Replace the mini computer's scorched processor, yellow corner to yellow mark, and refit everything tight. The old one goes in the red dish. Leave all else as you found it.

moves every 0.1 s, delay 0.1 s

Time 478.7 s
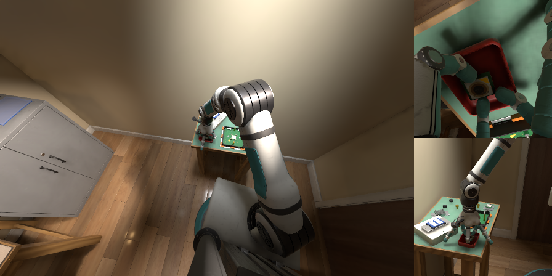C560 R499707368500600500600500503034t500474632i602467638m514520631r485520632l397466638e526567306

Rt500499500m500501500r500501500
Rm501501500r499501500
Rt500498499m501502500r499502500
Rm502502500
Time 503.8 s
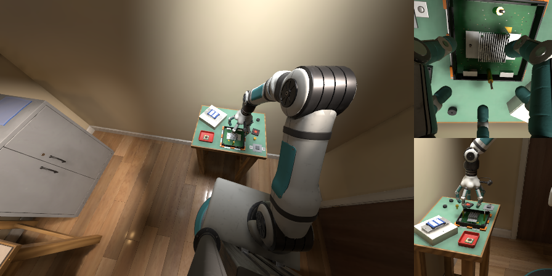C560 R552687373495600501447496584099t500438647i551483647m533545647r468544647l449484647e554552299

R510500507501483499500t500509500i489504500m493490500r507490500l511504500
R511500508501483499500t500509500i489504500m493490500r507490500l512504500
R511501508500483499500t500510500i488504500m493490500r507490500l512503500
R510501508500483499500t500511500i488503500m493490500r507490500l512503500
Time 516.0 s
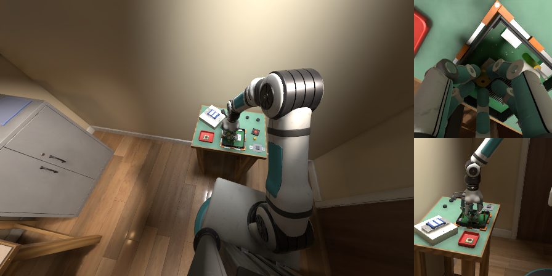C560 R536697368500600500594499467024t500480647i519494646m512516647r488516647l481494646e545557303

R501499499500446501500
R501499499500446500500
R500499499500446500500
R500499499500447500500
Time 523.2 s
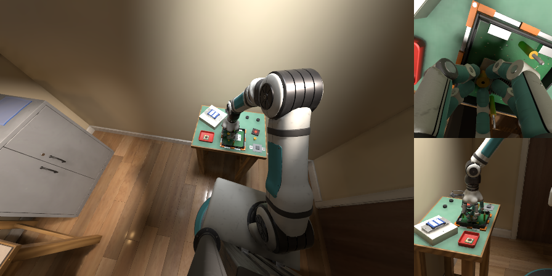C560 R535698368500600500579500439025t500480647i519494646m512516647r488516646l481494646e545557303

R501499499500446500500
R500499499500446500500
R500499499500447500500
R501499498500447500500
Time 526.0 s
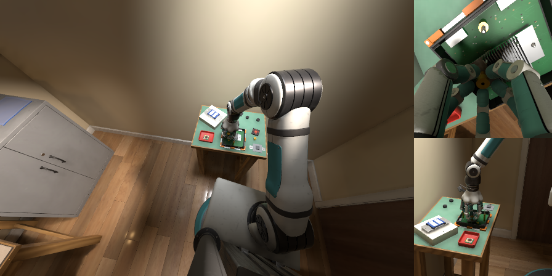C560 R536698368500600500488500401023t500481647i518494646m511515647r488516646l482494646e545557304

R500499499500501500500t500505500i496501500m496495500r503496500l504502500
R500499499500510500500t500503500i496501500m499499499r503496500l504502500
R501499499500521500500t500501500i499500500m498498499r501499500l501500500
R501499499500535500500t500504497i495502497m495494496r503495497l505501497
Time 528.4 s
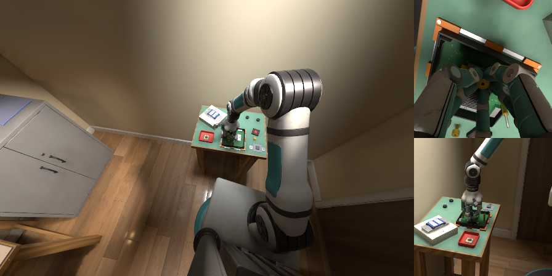C560 R536699368500600500571500570013t500486646i514495646m509511647r491512646l486495646e545557304

R501498498500554500500
R501498499500553500500
R501498499500553500500
R500498499500554500500
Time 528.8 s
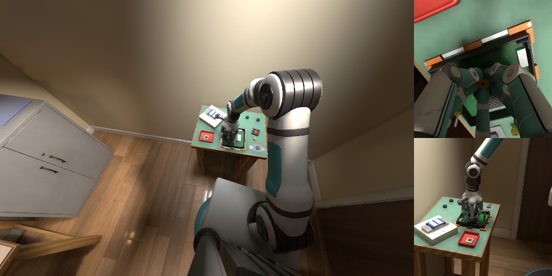C560 R536699368500600500600500499013t500486646i514495646m508511647r491512646l486495646e545557304

R500498499501554500500
R500498499501554500500
R501498499500548500500t500504498i495502497m496494497r503494497l505502497
R501498499500538500500t500501500i499500500m500499500r500499500l501500500
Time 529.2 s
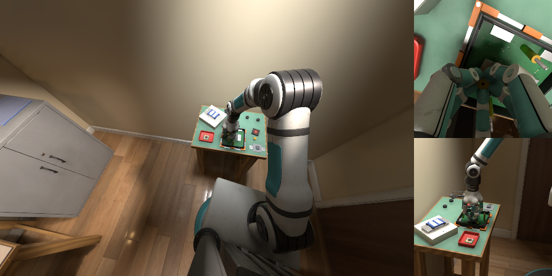C560 R536699368500600500577500436013t500486646i514495646m508511647r491512647l486495646e545557304

R500497499500525500500t500499500i501500500m500501500r500501500l499500500
R500496499i501500500m501501500r500501500
Rt500499499i501500499m500501499r499500499l499500499
Ri501500499m500501499r499500499
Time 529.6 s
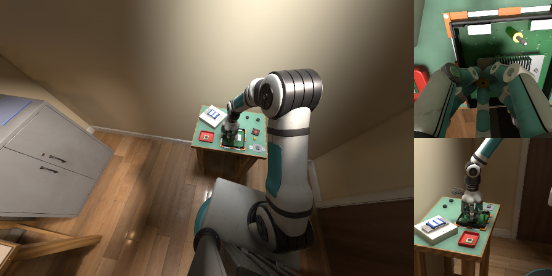C560 R535698368500600500537500407017t500484647i515495647m510513648r491513647l485495647e545557304

R501498498t500496500i504499500m502503499r497503499l496499500
Ri503499500l497499500
Rm502503500r498502500
R500499499500494500500
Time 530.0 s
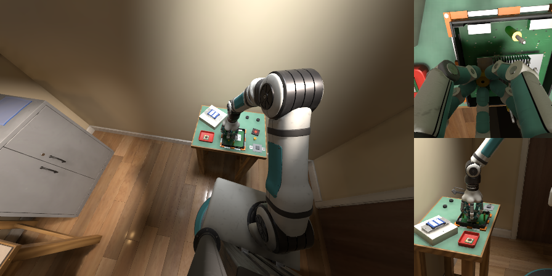C560 R536698368500600500538500407022t500481647i518494646m511515646r488515646l482494646e545557303

R501499499500483500500
R501499499500470500500l499500500
R501499499500457500500
R500499499500449500500i501500501
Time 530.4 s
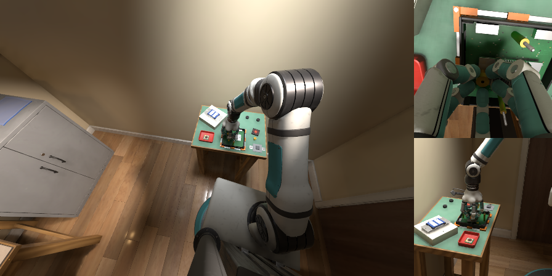C560 R536698368500600500559499419025t500480647i519494646m512517647r488516646l481494646e545557303

R500499499500447500500
R501499499500447501500
R501499499500446501500
R501499499500446500500
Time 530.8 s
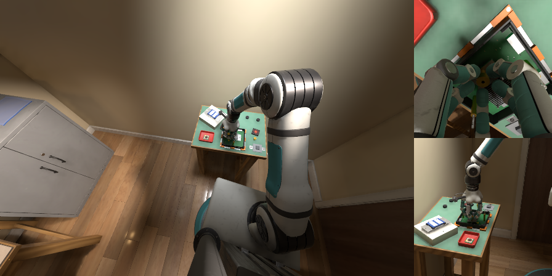C560 R536698368500600500598500482025t500480647i520494647m512517647r488516646l481494646e545557303

R500499499500447500500
R500499498500447500500
R501499499500446500500
R501498499500446500500
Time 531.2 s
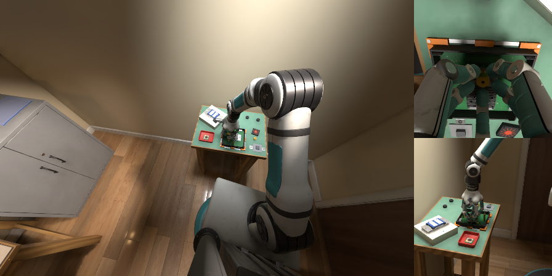C560 R536698368500600500582500557025t500480647i520494647m512517647r488516646l481494646e545557303

R501499499500447500500
R501499499500447501500
R501499499500446500500
R500499499500446500500
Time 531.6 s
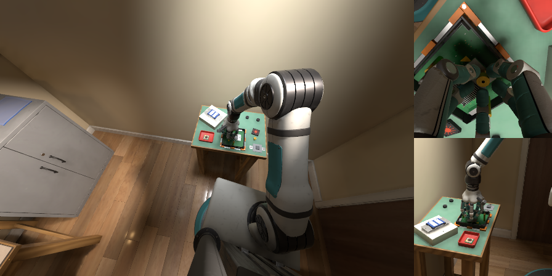C560 R536698368500600500518500598025t500480647i520494647m512517647r488516646l481494646e545557303

R500499498500446500500
R501499498500447500500
R501499499500447500500
R500499499500446500500
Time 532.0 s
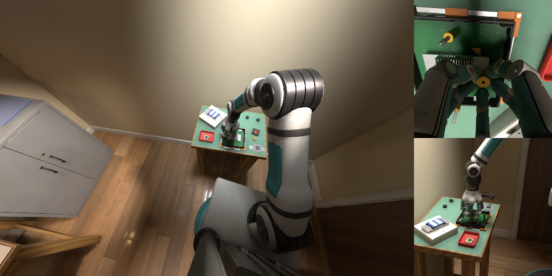C560 R536698368500600500443500582025t500480647i520494647m512517647r488516646l481494646e545557303

R500499499500446500500
R500499499500447500500
R501499499500447500500
R501499499500446500500
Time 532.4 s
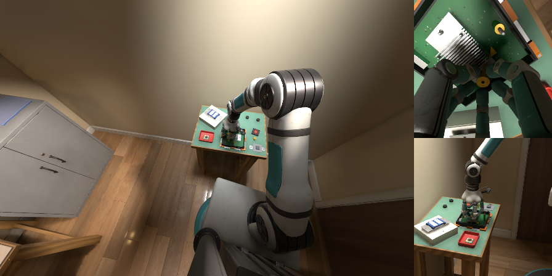C560 R536698368500600500404500527025t500480647i520494647m512517647r488516646l481494646e545557303

R501498499500446500500
R500498499500447500500
R500499499500447500500
R501500499500446500500
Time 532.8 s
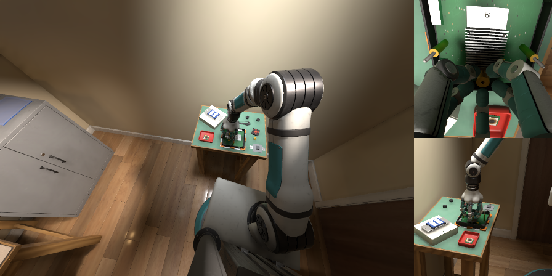C560 R536698368500600500418500442025t500480647i520494647m512517647r488516646l481494646e545557303

R501500499500449500500
R501500499500459500500
R500501499500471501500t500503500i497501500m498498500r502499501l501501501
R500500499500485501500t500505500i494502500m497496500r503497501l504501501
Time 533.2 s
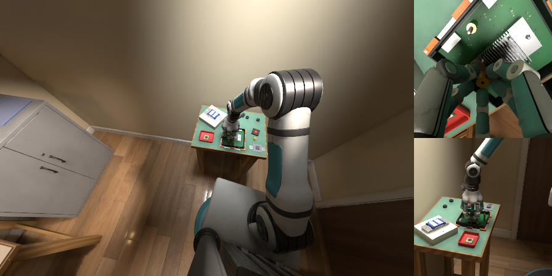C560 R536698368501600499476500403025t500480647i520494647m512517647r488516646l481494646e545557304

Rt500505500m497496500r503496500l504501500
Rt500505500i494502500m497495500r504495500l506502500
R501500498501504500500t500502499i494502499m497495499r504495499l506502499
R501500498501514500500t500500499i499500499m499499499r501499499
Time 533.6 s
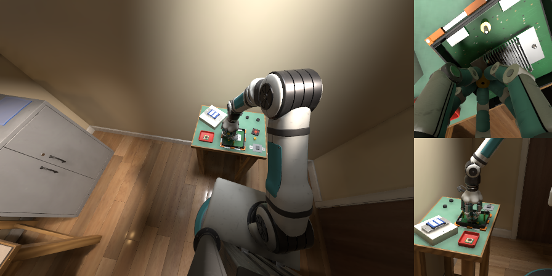C560 R536698368500600499489499401016t500485647i515495648m509513647r490513647l484495647e545557304

R501500498500527500500t500504498i495502497m497496497r503495497l504501497
R501500499500540500500t500508496i490504494m494493495r506491494l509503494
R501499499500549500500t500511495i486505492m492489493r508488492l513504492
R500499499500553500500
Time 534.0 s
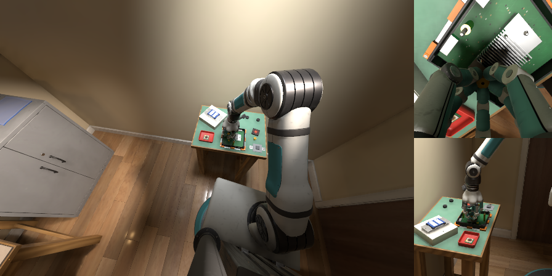C560 R536698368500600500462500407015t500485647i514495647m509512647r491513647l486495647e545557304

R500499499500554500500
R500499499500554500500
R501499499500554500500
R501499499500553500500
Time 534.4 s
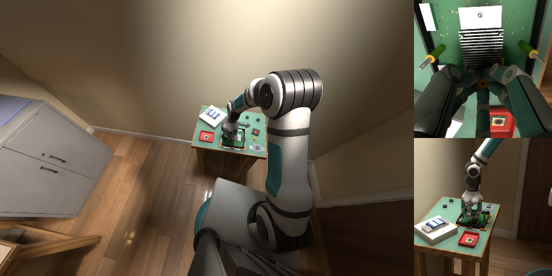C560 R536698368500600500405500469013t500486647i513496647m508512647r492512647l486495646e545557304

R501499499500553500500
R501499499500554500500
R501499499500554500500
R501499499500554500500
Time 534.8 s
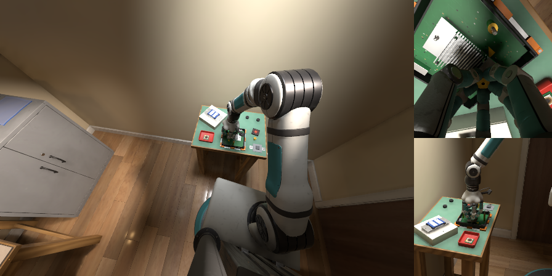C560 R536699368500600500411500546013t500486646i513496647m509512647r492512647l486496646e545557304

R501499499500554500500
R501498499501553500500
R501498499501553500500
R501499499500554500500
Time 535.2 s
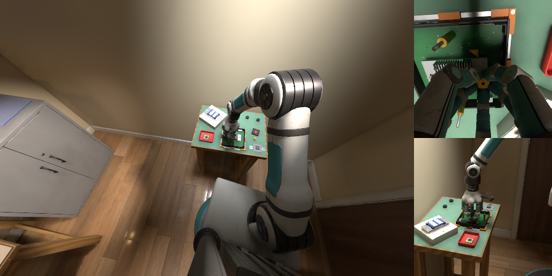C560 R536698368500600500470500595013t500486647i513496647m509512647r492512647l486496646e545557304

R501499499500554500500
R501498499500554500500
R501498499500553500500i487505492r506487492l511503493
R501499499500553500500
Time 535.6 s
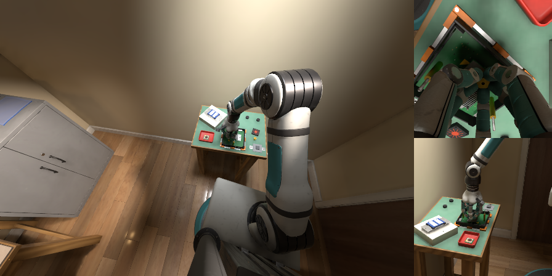C560 R536699368500600500537500593013t500486647i514496647m509512647r492512647l486496646e545557304

R501499499500554500500
R501498498500554500500
R501498498500554500500
R501498498501554500500m492490493r508489493l511504494
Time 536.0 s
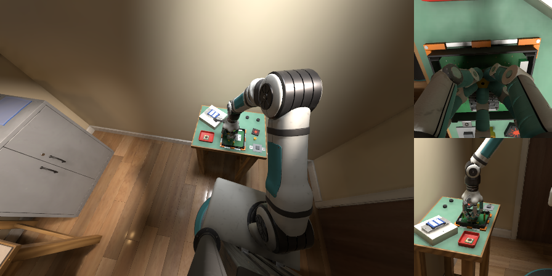C560 R536699368500600500592500539013t500486647i514496647m508511647r491511647l486495646e545557304

R501498498500553499500
R501498498500553500500
R501499499500554500500
R501498499500553500500t500507496i489503494m494492495r506490494l509503495
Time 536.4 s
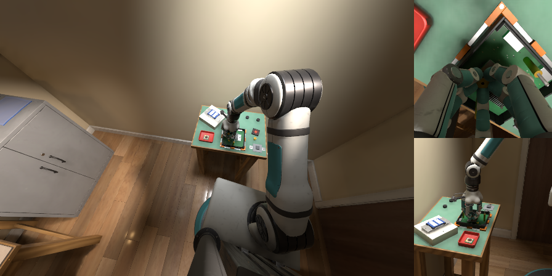C560 R536699368500600500589500454013t500486647i513496647m508511647r491512647l486495646e545557303

R500498498500544500500t500503499i496501498m498497498r502496498l504501498
R500498498500533500500t500499500i501500500m501500500r500501500l500500499
R500497499500519500500m501501500l499500500
R500496499i501500500r499501500
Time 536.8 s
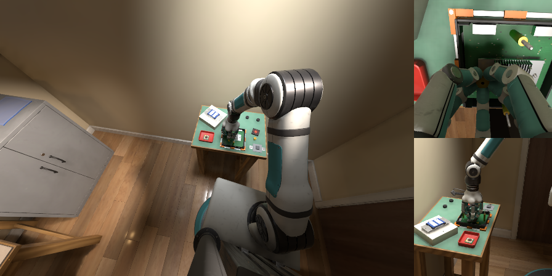C560 R536698368500600500543500409015t500485647i514495647m509512647r491512647l485495647e545557303

Rt500499500m500501500l499500500
Rt500498499i502499499m501502499r498502499l498499499
R501499499t500495499i505499499m502504499r498503499l496499500
Rt500496499i504499499
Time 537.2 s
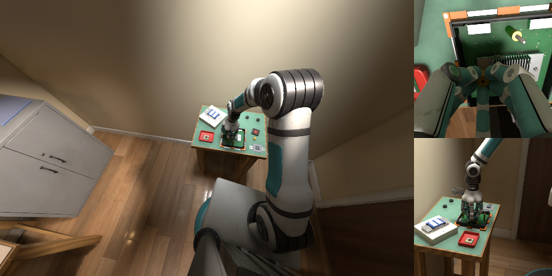C560 R536698368500600500537500407017t500483647i516495648m510513647r490513647l485495646e545557303

R501499499500499500500t500498500i502499500m502502500
R501499499500490500500
R501499499500478500500
R501499499501464500500
